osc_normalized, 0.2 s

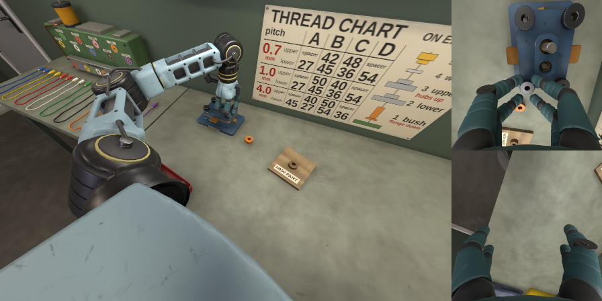R 376 -250 269, -2 1 -100, 66 75 -1, 112, tips 19 -66 131, 19 66 131, -19 66 131, -19 -66 131. L 458 420 92, 0 0 -100, 96 27 0, 11, tips 18 14 131, 19 -13 131, -19 -13 131, -19 13 131. Base. Head 47 52. Camera 105 54 515, 41 44 -79, 73 -68 0

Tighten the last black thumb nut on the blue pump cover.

[0.000, 0.000, 0.000, 0.000, 0.000, 0.000, -1.00, 0.000, 0.000, 0.000, 0.000, 0.000, 0.000, 0.000, 0.000, 0.000, 0.000, 0.000, 0.000, 0.001, 0.001, 0.002, 0.001, 0.000, 0.719, 0.83, 0.003, -0.007, 0.001, 0.000, 0.000, 0.000, 0.000, 0.000, 0.000, 0.000, 0.000, 0.000, 0.000, 0.000, 0.000, 0.000, 0.000]
